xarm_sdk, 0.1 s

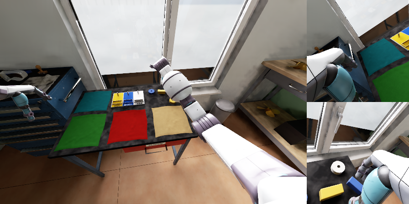R 892 -256 906, 0 0 -100, 57 -82 -1, 56, tips 21 20 153, 30 96 155, 5 96 154. L 659 509 1031, 0 0 -100, -100 0 0, 119, tips 21 13 152, 30 -130 154, 6 -130 154. Base. Head -10 45. Camera 204 -14 1426, 70 -12 -71, -17 -99 0
right.set_servo_cartesian([891.6, -256.3, 906.2, -179.7, 0.0, 34.9])
right.set_gripper_position(397)
right.move_thumb(21.0, 20.2, 152.9)
right.move_index(29.5, 95.8, 154.7)
right.move_middle(5.4, 96.5, 154.1)
left.set_servo_cartesian([658.6, 508.6, 1031.1, 180.0, 0.1, -90.0])
left.set_gripper_position(850)
left.move_thumb(21.4, 13.5, 151.9)
left.move_index(29.9, -129.6, 153.6)
left.move_middle(5.8, -130.1, 154.5)
base.move(0.0, 0.0, 0.0)
head.move(-9.9, 45.1)

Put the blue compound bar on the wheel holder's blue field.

right.set_servo_cartesian([894.9, -277.4, 906.2, -179.7, 0.0, 28.1])
right.set_gripper_position(396)
right.move_thumb(21.0, 19.9, 152.9)
right.move_index(29.5, 95.9, 154.7)
left.set_servo_cartesian([658.6, 508.5, 1031.2, 180.0, 0.1, -90.0])
base.move(0.0, 0.1, 0.0)
head.move(-9.8, 45.0)
